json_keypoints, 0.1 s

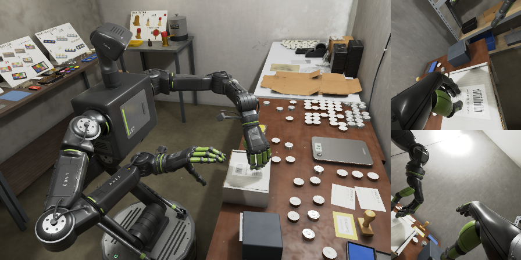R 470 -156 199, 86 9 -51, 48 22 85, 96, tips 15 -12 123, 21 106 124, 4 106 125, -12 107 122, -28 104 102. L 553 21 103, 0 1 -100, -58 81 0, 15, tips 15 -32 124, 21 -62 125, 4 -62 125, -13 -62 122, -27 -64 109. Base. Camera 724 -755 761, -38 76 -54, 91 40 -8
{"right": {"points": [367.5, -166.7, 259.3, 442.7, -168.4, 149.3, 498.1, -142.6, 247.9], "thumb": [15.3, -12.1, 122.8], "index": [20.9, 105.7, 124.2], "middle": [3.7, 106.3, 125.1], "ring": [-12.2, 106.8, 121.7], "little": [-27.8, 104.2, 102.3]}, "left": {"points": [552.9, 19.9, 222.8, 543.2, 35.2, 102.9, 563.5, 6.7, 102.7], "thumb": [14.9, -31.9, 124.2], "index": [21.4, -61.9, 125.0], "middle": [4.4, -62.1, 125.3], "ring": [-12.6, -62.3, 121.7], "little": [-27.5, -64.2, 109.3]}, "base": [0.0, 0.0, 0.000]}

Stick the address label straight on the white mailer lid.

{"right": {"points": [367.8, -166.4, 259.1, 443.1, -168.2, 149.2, 498.3, -142.4, 247.5], "thumb": [15.4, -12.2, 122.7], "index": [20.8, 105.7, 124.4], "middle": [3.7, 106.3, 124.8], "ring": [-12.2, 107.0, 121.7], "little": [-28.2, 103.5, 102.9]}, "left": {"points": [543.2, 18.5, 210.9, 532.0, 34.0, 91.1, 552.5, 5.2, 90.7], "thumb": [14.4, -31.6, 124.3], "index": [20.6, -62.4, 125.3], "middle": [4.2, -62.0, 125.7], "ring": [-12.6, -62.7, 121.7], "little": [-27.3, -64.9, 109.2]}, "base": [-0.1, 0.0, 0.000]}
